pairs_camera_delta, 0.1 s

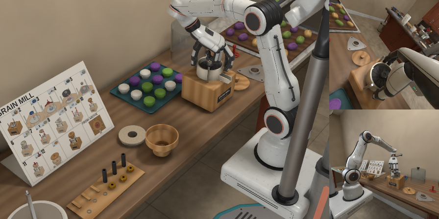R 193 -193 1974, -1 77 64, 98 12 -13, 118, tips 21 -3 177, 34 135 178, 9 136 178, -14 57 90, -31 56 81. Base. Camera 1275, 1 -78 -63

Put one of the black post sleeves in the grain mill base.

position x=+0 y=-16 z=-14 grip=+1 index index_x=+0 index_y=+0 index_z=+0 middle middle_x=+0 middle_y=+0 middle_z=+0 ring ring_x=+0 ring_y=+0 ring_z=+3 little little_x=+1 little_y=+0 little_z=+3 | base forward=+0 left=+0 turn_left=+0.0
